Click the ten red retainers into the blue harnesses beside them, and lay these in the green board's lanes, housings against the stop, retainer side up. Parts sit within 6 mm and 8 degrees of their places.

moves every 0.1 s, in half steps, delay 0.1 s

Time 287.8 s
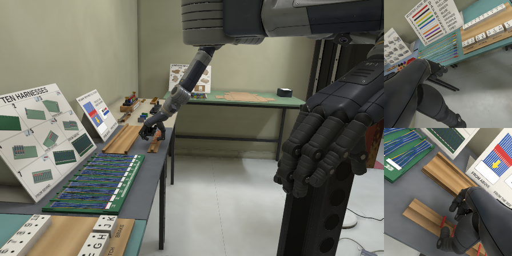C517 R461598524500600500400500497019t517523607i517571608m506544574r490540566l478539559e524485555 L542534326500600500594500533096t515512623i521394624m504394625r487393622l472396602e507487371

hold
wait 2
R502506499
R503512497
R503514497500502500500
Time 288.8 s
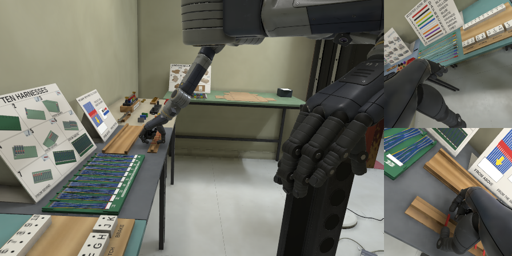C517 R461602523500600500400500498019t517523607i517571608m506544574r490540566l478539559e524489555 L542534326500600500594500533096t515512623i521394624m504394625r487393622l472396602e507487371

Rt500505500i500495500
hold
Ri500495500
Ri500495500
Rt500501500
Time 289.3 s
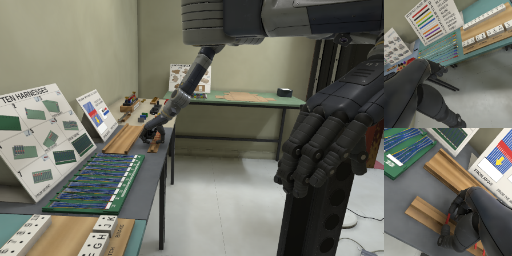C517 R461601523500600500400500498012t517527607i517567608m506544574r490540566l478539559e524488555 L542534325500600500594500533096t515512623i521394624m504394625r487393622l472396602e507487371

Rt500497499i500500499
Rm500500499r500500499l501500499
Rt500500499i500498500
Rt500501500i500498500
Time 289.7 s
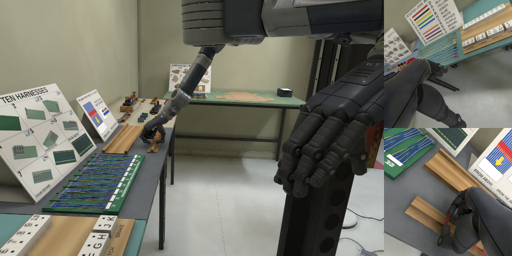C517 R461601523500600500400500498014t517525606i517566607m506544573r490540565l479539559e524488555 L542534325500600500594500533096t515512623i521394624m504394625r487393622l472396602e507487371

Rt500502501i500498500m500500501r500500501l500500501
Rt500504501
Rt500500501
Ri500499500
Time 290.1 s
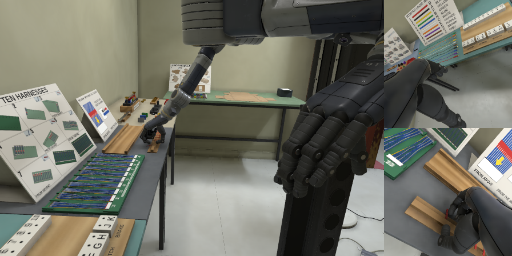C517 R461601523500600500400500498011t517528606i518564608m506543573r490540565l479539559e524488555 L542534326500600500594500533096t515512623i521394624m504394625r487393622l472396602e507487371

Rt500500499r500500499
Rm500500499l500500499
hold
Rr500500499
Rt500501500
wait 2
Rt500499500
Rt500497501i500504500m500500501r500500501
Rt500495500i499507500l500500501
Rm500500501r500500501
Rm500500501
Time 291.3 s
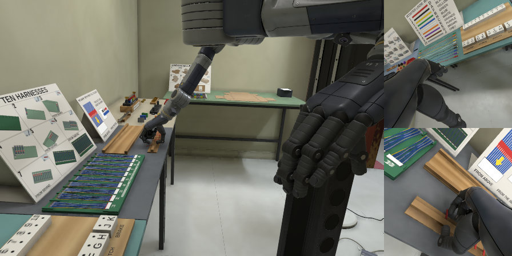C517 R461601523500600500400500498016t517524607i517569608m506543574r490540565l478539559e524488555 L542534325500600500594500533096t515512623i521394624m504394625r487393622l472396602e507487371

hold
R502496499
R502494499
R502486499
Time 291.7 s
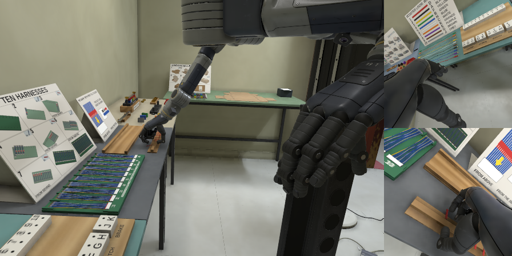C517 R461601523500600500400500498019t517523606i517571608m506543574r490540566l478539559e524488555 L542534326500600500594500533096t515512623i521394624m504394625r487393622l472396602e507487371

R502480499
R502484499
R502492501
hold
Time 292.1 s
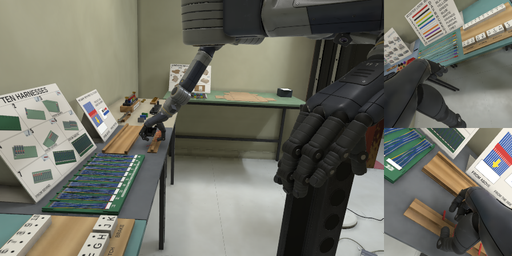C517 R461598523500600500400500498019t517523606i517571608m506543574r490540566l478539559e524485555 L543534325500600500594500533096t515512623i521394624m504394625r487393622l472396602e507487371

hold
R501498498502492501500t500502500i500498500
R501498498502484501500t501505500i501495500
R498498499500474500500i501495500
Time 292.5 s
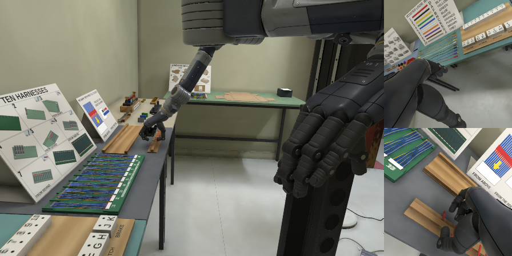C517 R461598523500600500400500492016t517525606i517568608m506543574r490540566l478539559e524485555 L542534325500600500594500533096t515512623i521394624m504394625r487393622l472396602e507487371

R498498499500468500500t500503500i501495500
R498500499499464502500t500502500i501495500
R496500499499462502500i500496500
R498498499500462500500t500502500
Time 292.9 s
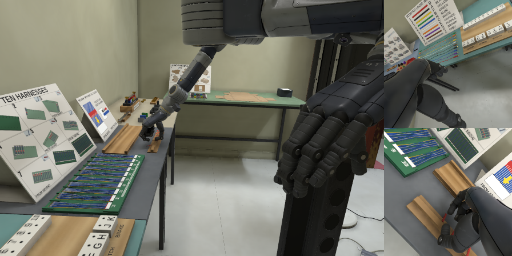C517 R460598523499600500406500466009t518529607i518562608m506543574r490540566l478539559e528487556 L543534326500600500594500533096t515512623i521394624m504394625r487393622l472396602e507487370

R498498499500464500500t500503500
R496498499500464500500t500500499i500498499
R497498497500464500500t500502498i501496498m500500498r500500499l501501499
R497498497500462500500t500500499i500499500m500501500r500500501l501500500
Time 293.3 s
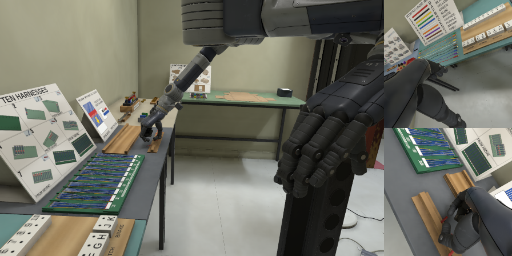C517 R459598523500600500419500441006t518531606i518560607m506543574r490540566l479539559e528490556 L542534326500600500594500533096t515512623i521394624m504394625r487393622l472396602e507487371

R496498499500462500500t500503499i500498499m500500499r500500499l500500499
R496500499498464499500t500501502i500502501m500500501r500500501l500500501e493524494
R497500497498464499500t500501501m500500501
R499498498500464500500
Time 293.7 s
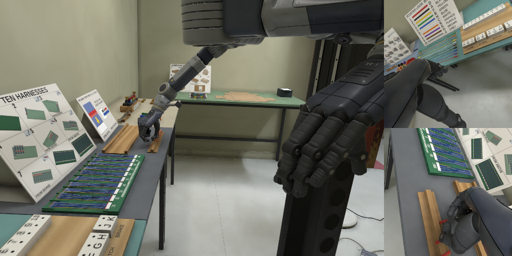C517 R457598523500600499439500421004t518533606i518561608m506543574r490540566l479539560e526495554 L542534326500600500594500533096t515512623i521394624m504394625r487393622l472396602e507487371

R496498499500462500500
R496498499500462500500
R497498497500464500500
R499498498500464500500
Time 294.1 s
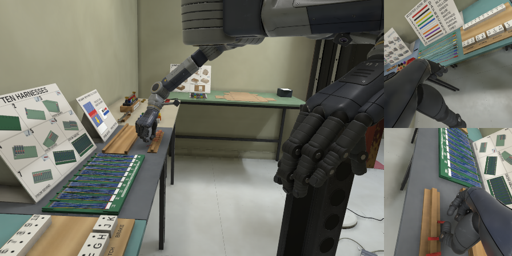C517 R456598522500600500464500407004t518533606i519561608m506544574r490540566l479539560e520497552 L542534326500600500594500533096t515512623i521394624m504394625r487393622l472396602e507487371

R496498499500464500500
R496500499500464500500
R499506498500468500500
R499514498500476500500
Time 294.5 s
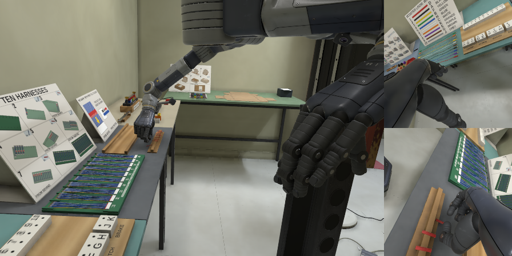C517 R455599522500600499490499400004t518533606i519561608m506544574r490540566l479539560e513499548 L542534326500600500594500533096t515512623i521394624m504394625r487393622l472396602e507487370

R501518498502486501500
R502512501502494501500
hold
hold
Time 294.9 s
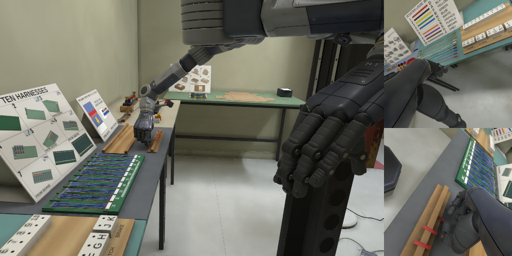C517 R455602522500600500497500400004t518533606i519561608m506544574r490540566l479539560e510502546 L542534326500600500594500533096t515512623i521394624m504394625r487393622l472396602e507487370

hold
hold
R501508498
R501516496
R503512497
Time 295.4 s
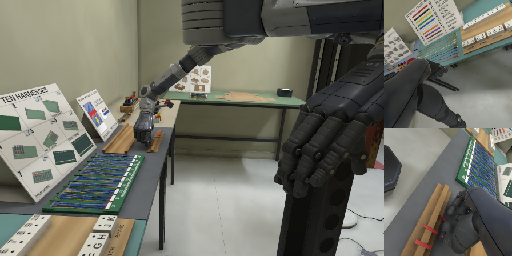C517 R455604522500600500497500400004t518533606i519561608m506544574r490540566l479539560e510503545 L542534326500600500594500533096t515512623i521394624m504394625r487393622l472396602e507487370

hold
hold
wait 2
Rt500504500i500496500
Rt500505500i500495500
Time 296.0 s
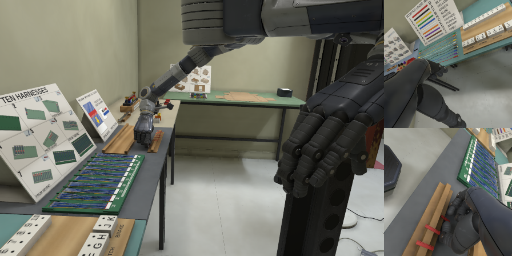C517 R455604522500600500497500400003t518534606i518561608m506544574r490540566l479539560e510504545 L542534326500600500594500533096t515512623i521394624m504394625r487393622l472396602e507487370

Ri500495500
Ri500495500
Ri501495499
Rt500501500i501495499
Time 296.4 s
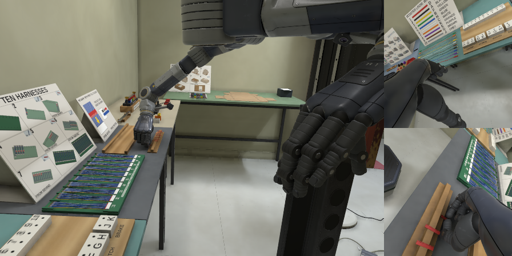C517 R455604522500600500497500400000t518538606i519554608m506543574r490540566l479539560e510504545 L542534326500600500594500533096t515512623i521394624m504394625r487393622l472396602e507487370

Rt500502500
Rt500499500i500499500r500500499l500500499
R502500499t500499499m500500499
Rr500500498
